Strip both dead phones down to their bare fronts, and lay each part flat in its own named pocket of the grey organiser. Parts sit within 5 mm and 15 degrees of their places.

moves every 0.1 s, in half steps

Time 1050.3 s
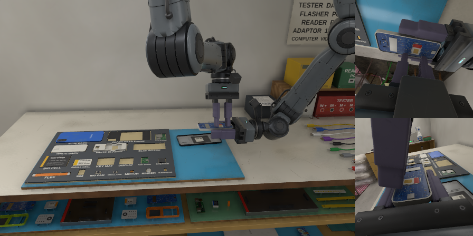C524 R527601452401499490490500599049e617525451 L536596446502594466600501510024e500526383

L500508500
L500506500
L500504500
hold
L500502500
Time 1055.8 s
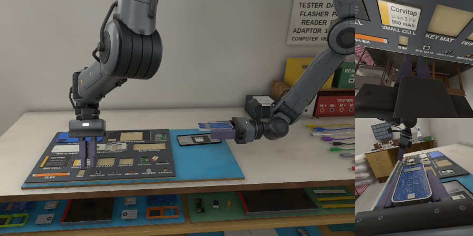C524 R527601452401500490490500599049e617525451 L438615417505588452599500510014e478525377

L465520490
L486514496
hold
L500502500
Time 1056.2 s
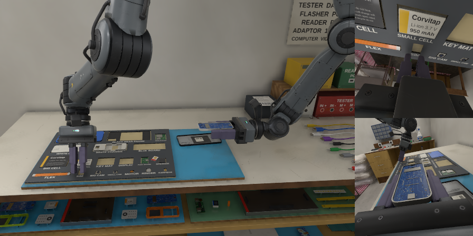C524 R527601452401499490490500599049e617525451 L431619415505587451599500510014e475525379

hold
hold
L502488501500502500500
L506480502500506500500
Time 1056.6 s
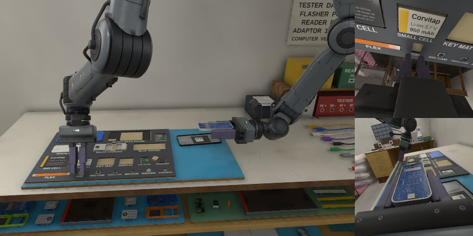C524 R527601452401499490490500599049e617525451 L431618415505587451600500509014e475525378

L513484505502512496500
L521492511505522493528
L528498516508530492500
L532500518508534492500
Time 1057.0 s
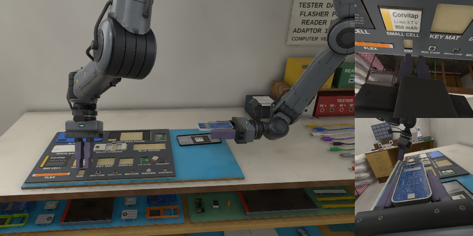C524 R527601452401499490490500599049e617525451 L436616417501589454600496494014e477524375

L534502517508536492500
L534504517508536491500
L533502519508536491500
L533502520508536491500
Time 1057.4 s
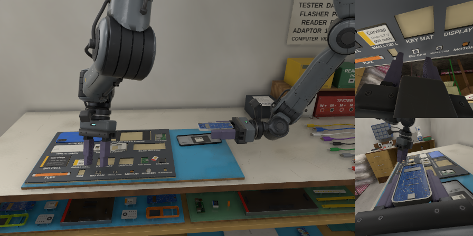C524 R527601452401499490490500599049e617525451 L443616421494591460594491466042e477523371

L533502519508536491500
L536502517508536491500
L536502517508536492500
L535502519508536492500
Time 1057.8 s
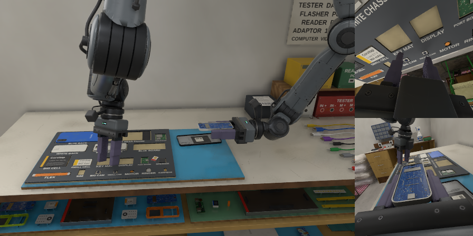C524 R527601452401499490490500599049e617525451 L451617425490594468580488441042e475522367

L533502519508536491500
L535502519508536491500
L535504519508536491500
L534502521508536491500
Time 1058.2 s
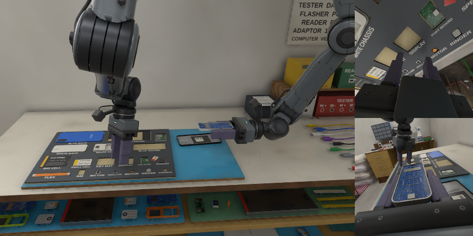C524 R527601452401499490490500599049e617525451 L459617429489596476560487421042e471521366

L535502519508536491500
L537502520508536491500
L538502518508536491500
L537502520508536491500
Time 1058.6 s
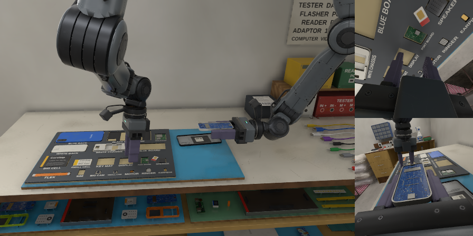C524 R527601452401499490490500599049e617525451 L467618433490598485535489407042e466519366

L537502520508536491500
L538500518508536491500
L538500518508536491500
L538502518508536491500
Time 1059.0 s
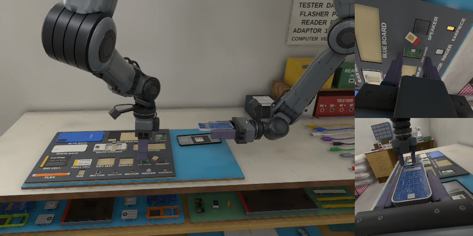C524 R527601452401499490490500599049e617525451 L475618437494600493507494400042e460518368

L538502518508534491500
L534502517508532492500
L525500513507524494500
L516500509504516495500
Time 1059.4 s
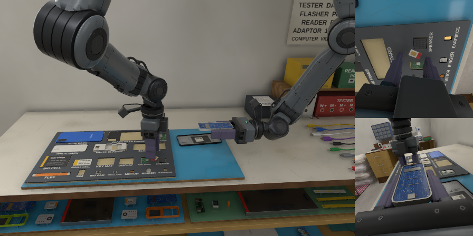C524 R527601452401499490490500599049e617525451 L482618440498600499485499401042e457518370

hold
hold
hold
L501508498
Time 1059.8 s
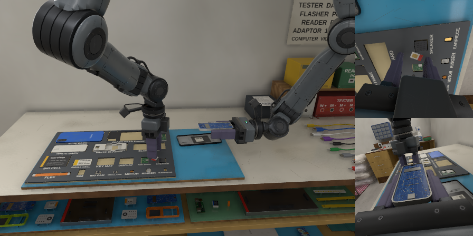C524 R527601452401499490490500599049e617525451 L483618441500600500480500402042e456518371

L499516497
L498518499
L500514500
L500508500
